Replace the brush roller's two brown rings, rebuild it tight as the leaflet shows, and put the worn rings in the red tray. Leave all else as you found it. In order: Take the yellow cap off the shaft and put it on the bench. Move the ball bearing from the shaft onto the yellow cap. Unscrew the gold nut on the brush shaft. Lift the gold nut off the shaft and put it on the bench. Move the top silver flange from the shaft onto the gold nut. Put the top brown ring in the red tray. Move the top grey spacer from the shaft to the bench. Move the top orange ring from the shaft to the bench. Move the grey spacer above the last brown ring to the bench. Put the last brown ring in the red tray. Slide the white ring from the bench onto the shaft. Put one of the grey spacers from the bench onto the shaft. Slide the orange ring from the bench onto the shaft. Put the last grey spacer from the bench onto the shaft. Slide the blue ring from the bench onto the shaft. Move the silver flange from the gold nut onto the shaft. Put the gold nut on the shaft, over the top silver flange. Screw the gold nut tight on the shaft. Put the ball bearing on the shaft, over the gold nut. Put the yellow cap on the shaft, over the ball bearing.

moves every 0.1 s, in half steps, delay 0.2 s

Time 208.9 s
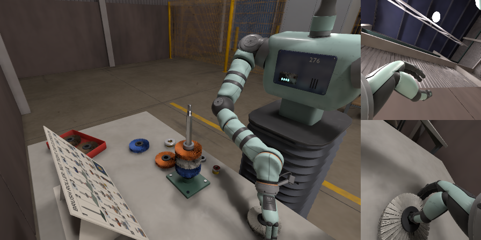C528 R564638342500600500479500402046t513510604i520569605m505569605e542578433 L563520308415500553500600500031t513483604i520439605m506439605e664552313

Rt500509500i500492500m500492500
Rt500512500i500488500m500489500
Rt500502500i500497500m500497500
Rt500507498i499498499m500499499
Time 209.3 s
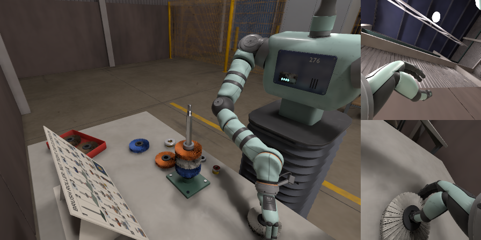C528 R564639342500600500479500402036t513515605i520564605m505564605e542578433 L563520308415500553500600500031t513483604i520439605m506439605e664552313

Rt501517496i499494498m500495498
Rt502525493i499490498m500490497
Rt502522494i499489498
Rt502523493i498487497m500487496
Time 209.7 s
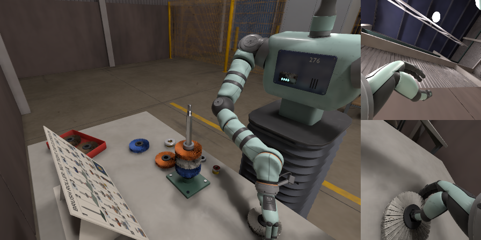C528 R564639342500600500478500402032t513518604i520562605m505563605e542578433 L563520308415500553500600500031t513483604i520439605m506439605e664552313

hold
hold
R500472502
R495446503
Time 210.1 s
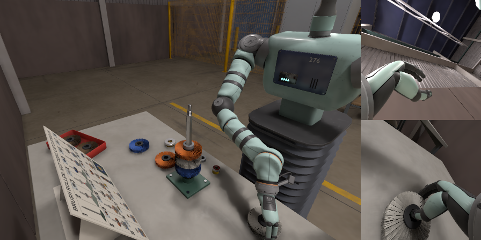C528 R564639342500600500478500402031t513518604i520562605m506562605e542578433 L563520308415500553500600500031t513483604i520439605m506439605e664552313

R478434507500506500500
R461430510500512500500
R457438509500510500500e468476505
R463452508500506500500e473478502
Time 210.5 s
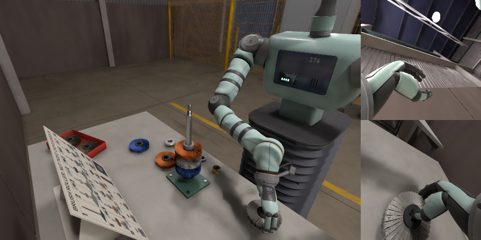C528 R560628343501600500475500403031t513518604i520562605m506562605e538576434 L563520308415500553500600500031t513483604i520439605m506439605e664552313

R478470505
hold
hold
hold
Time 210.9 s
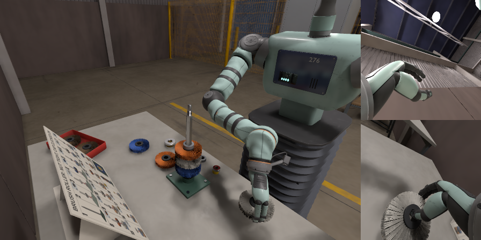C528 R554620344501600500472500404031t513518604i520562605m506562605e533573436 L563520308415500553500600500031t513483604i520439605m506439605e664552313

hold
hold
B497492500
B492479501
B487466501
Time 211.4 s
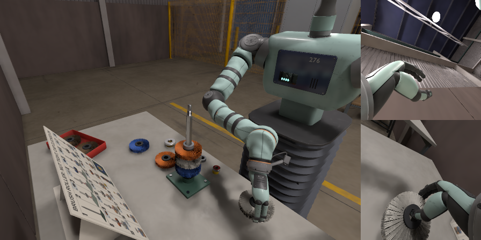C528 R554620344500600500472500404031t513518604i520562605m506562605e533572436 L563521308415500553500600500031t513483604i520439605m506439605e664552313

B483455501
B481449501
B480448501
B482452501
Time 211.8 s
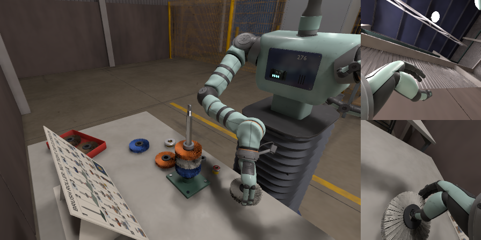C528 R549620361500600500472500404031t513518604i520562605m506562605e528573451 L558520326415500553500600500031t513483604i520439605m506439605e660552327

B485460501
B489472500
B495487500
R503498495502502502500
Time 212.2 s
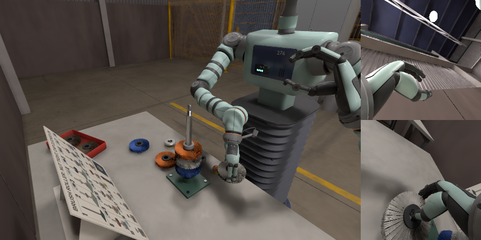C528 R543619381501600499472500404031t513518604i520562605m506562605e522572470 L552520346415500552500600499031t513483604i520439605m506439605e654552348

hold
hold
hold
R500494510
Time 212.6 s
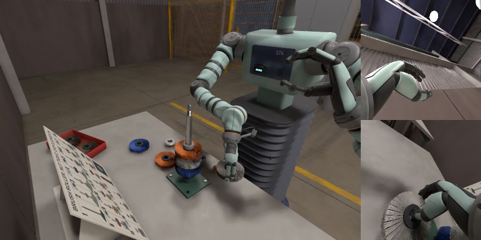C528 R543620381500600500471500404031t513518604i520562605m506562605e521572473 L552521346415500552500600500031t513483604i520439605m506439605e653552352

hold
hold
hold
R488472516 L485516523i500499500m500499500
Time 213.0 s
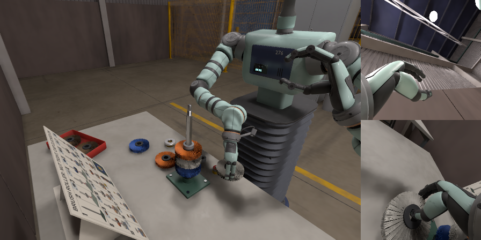C528 R543620382500600500471500404031t513518604i520562605m506562605e521573474 L552520347415500552500600500031t513483604i520439605m506439605e653552352

R474444533 L465534554
R466422552498506500500 L448550574
R463408563498510500500 L440560585
R464402568496516499500 L439564589500498500500
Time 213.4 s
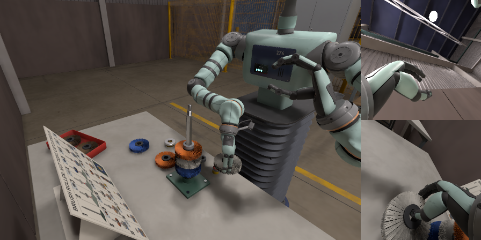C528 R539612386500600500471499404031t513518604i520562605m506562605e518571477 L547526353415500552500600500032t513483604i520439605m506438605e651555353

R465400566497522497500e457470537 L439568589
R463400563498530498500e458462530 L439568587498498500500
R458402560500536498500e463456520 L442564583
R451400554502540498500 L451554573
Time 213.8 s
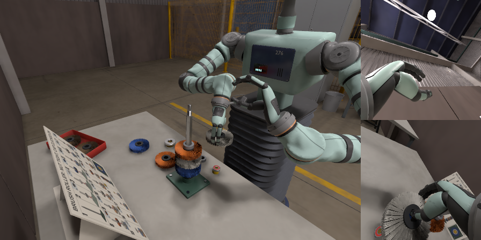C528 R531591400501600496457497410031t513518604i520562605m506562605e508567486 L533541372414499551499600500032t513483604i520438605m506438605e642569358

R444398547504544499500 L461540557
R437402533506544501500 L478520532
R432406519508538502500
R434416510506526501500
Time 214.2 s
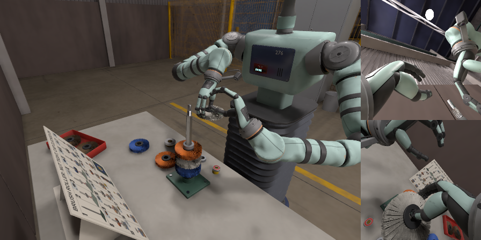C528 R520571411501600496432498427031t513518604i520562605m506562605e500555490 L523552386414500551499600500032t513483604i520438605m506438605e632578366

R441430505504514501500
R449438507 L502498502
R460444514e492474510
R477464511e497490505
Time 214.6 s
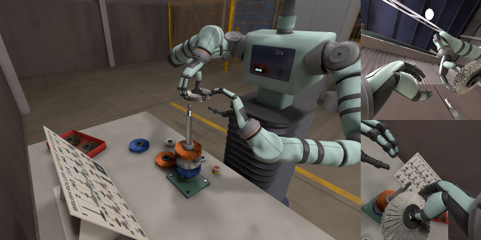C528 R506555413500600500421500439031t513518604i520562605m506562605e494538490 L523553387414500551500600500032t513483604i520438605m506438605e631579367

hold
hold
hold
hold
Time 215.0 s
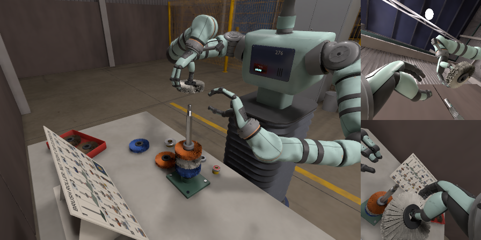C528 R502549414500600500421500439031t513518604i520562605m506562605e493535492 L523553387414500551500600500032t513483604i520438605m506438605e631579367

L502496502
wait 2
R501498480
R498500452
R497502430
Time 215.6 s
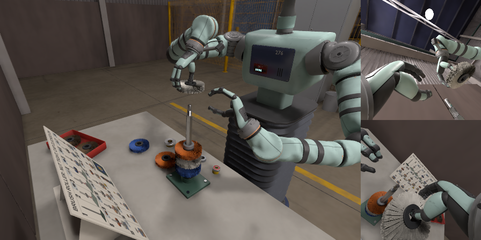C528 R502549413500600500421500439031t513518604i520562605m506562605e493535492 L523553387414500551500600500032t513483604i520438605m506438605e631579367

R498504420
R498502428
R500500447
R502498474
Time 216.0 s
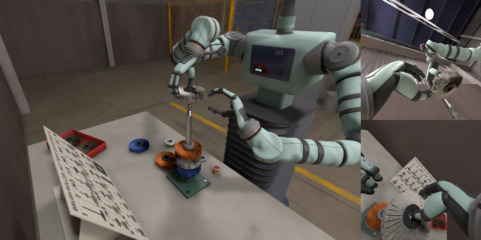C528 R501550398501600501421501439031t513518604i520562605m506562605e499536480 L523553386414500551500600500032t513483604i520438605m506438605e631579367

hold
hold
R499496504
hold
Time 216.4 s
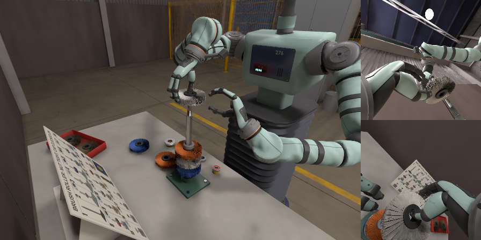C528 R501551392500600500421500439031t513518604i520562605m506562605e502535474 L523553387414500551500600500032t513483604i520438605m506438605e631579367

hold
hold
hold
R503496503500490500500 L487496511
R503496503500482500500 L473496519
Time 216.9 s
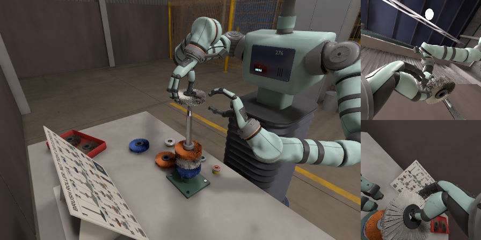C528 R501551392500600500421500439031t513518604i520562605m506562605e502535474 L523553387414500551500600500032t513483604i520438605m506438605e631579367

R502496502500488500500t503523493i500488497m499488496 L468496522
L473496521
L485498513
hold
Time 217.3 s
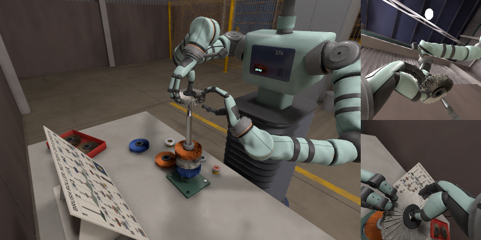C528 R501551392500600500426500432031t513518604i521562605m505562605e502536474 L517553390414500551500600500032t513483604i520438605m506438605e626579368

hold
Lt500497500i500502500m500503500
L502496502t500492500i500508500m500508500
Lt500498500i500502500m500501500
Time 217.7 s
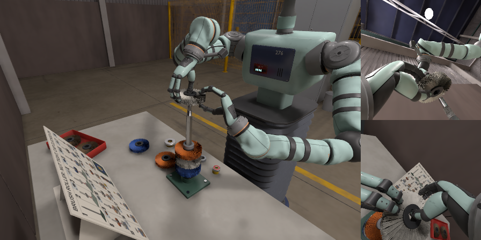C528 R501551392500600500426500432031t513518604i521561605m505562604e502536474 L516553391414500551500600500032t513483604i520438605m506438605e625580368

Lt501491498i499504499m499504499
Lt500497500i500504500m500504500
hold
Lt500497500i500501500m500501500
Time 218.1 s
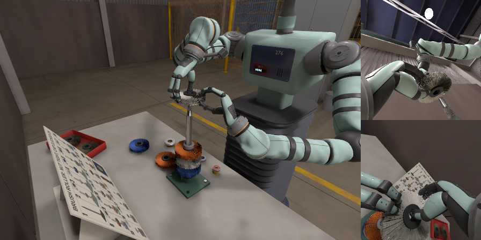C528 R501551392500600500426500432031t513518604i521561605m505562605e502536474 L516553391414500551500600500021t513477604i520443605m505443605e625580368

Lt501486496i499503499m499504498
Lt502477492i498508497m499508496
Lt502478492i498510497m499509496
Lt503477491i499512496m500512495
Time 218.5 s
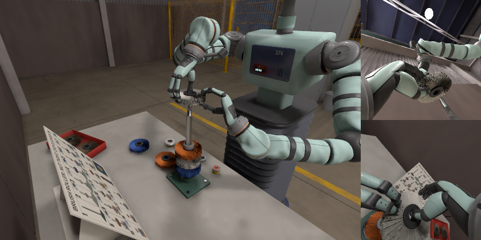C528 R501551392500600500426500432031t513518604i521561605m505562605e502536474 L516553390414500551500600500019t513476604i520444605m505444605e625580368

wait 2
Rt501512497i499494499m500494498
Rt501500500i500500501m500499500
Rt500499500i500501500m500501500
Rt500499500i500502500m500502500
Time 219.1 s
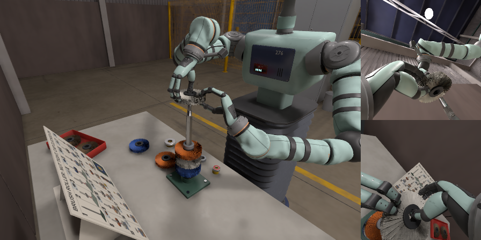C528 R501551392500600500426500432033t513517604i521562605m505562605e502536474 L516553391414500551500600500017t513475604i521445605m506445605e625580368

Rt500499500i500502500m500502500
Rt500498500i500503500m500503500
Rt500494500i500504500m500504500
Rt500496500i499503500m500503500
R501498504
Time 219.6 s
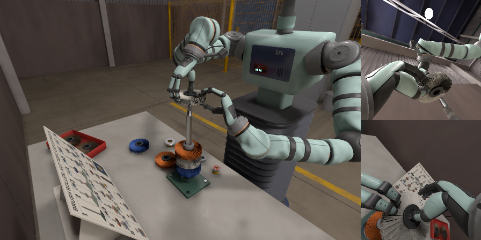C528 R501551392500600500426500432037t513515604i521564605m505565605e502536474 L516553391414500551500600500017t513475604i521445605m506445605e625580368

hold
hold
R502496502
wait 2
R501480504498498502500t500498500i499503500m500502500 L502524502
R498466510495498503500t500496500i499504500m500504500 L502550502
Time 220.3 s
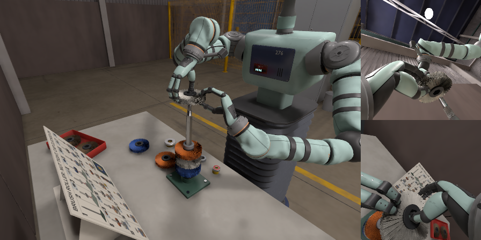C528 R501551392500600500426500432044t513511604i521567605m505568605e502536474 L516553391414500551500600500017t513475604i521445605m506445605e625580368

R491480533488498506500i500504500e485516531 L502554502
R482506560481498510500e473546566 L501548504
R483534584481498512500e471566594 L499542506
R488556598483498511500e477576610 L499536504
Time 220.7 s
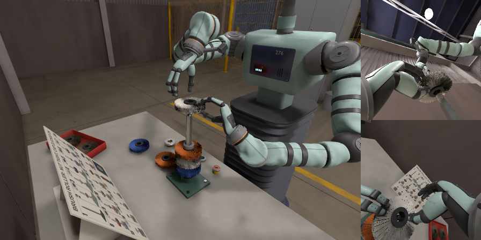C528 R500547394497600496427495432050t513508604i520571605m505571605e500537478 L516561390414500551500600500017t513475604i521445605m506445605e624582371

R503574595488500506500e491576605 L500536502
R518586584496504501500 L502536502
R530594568505506497500 L502522500
R536598557510508494500
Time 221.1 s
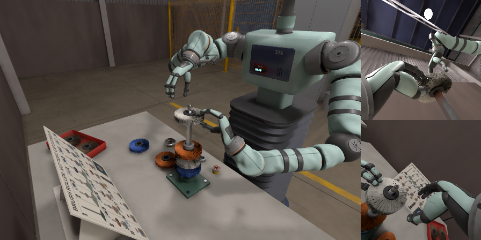C528 R497558413490598483429481432052t513507604i520572605m505572605e495552500 L516571391414500551500600500017t513475604i521445605m506445605e624584374

R543602547512508491500
R547604537514508491500 L502496502
R549604528514506491500
R549604519514506493500
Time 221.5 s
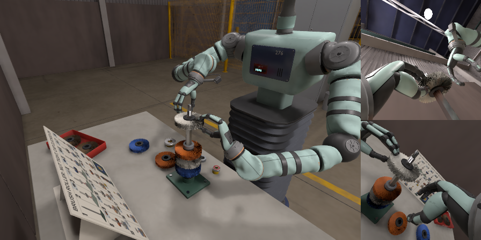C528 R505580426493599488425487436052t513507604i520572605m505572605e499564512 L516574391414500551500600500017t513475604i521445605m506445605e623585374

R548606513512506492500
R548606507510504494500
R545604500e533538499
R542600497e529528498
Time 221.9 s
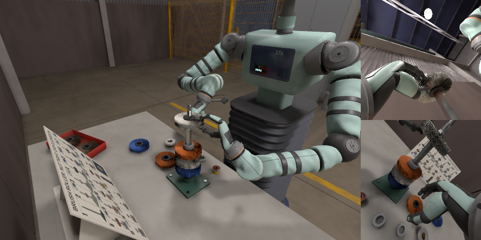C528 R516604430499600498421497439052t513507604i520572605m505572605e507576514 L516574391414500551500600500017t513475604i521445605m506445605e623585374

R528584496e521520499
R513560499
R504532501
Lt504478491
